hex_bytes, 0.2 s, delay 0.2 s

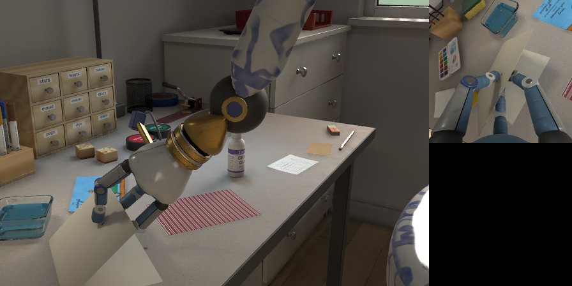R -151 314 606, -72 69 9, 68 67 30, 4, tips 0 -10 147, 9 5 147, -9 5 147. Camera 379, 0 32 95, 100 0 0

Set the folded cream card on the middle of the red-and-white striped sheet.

873754713800800800F97800800800800800800800800800
